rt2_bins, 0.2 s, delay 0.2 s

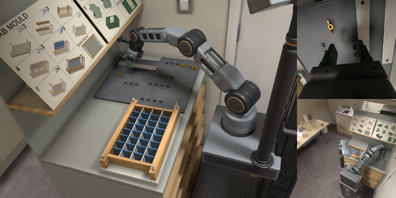R 682 -209 83, 36 0 -93, 1 -100 0, 56. Base. Camera 18 934 968, 34 -66 -67, -92 -37 -10

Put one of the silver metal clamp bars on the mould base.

0 135 118 113 129 126 129 103 128 128 128
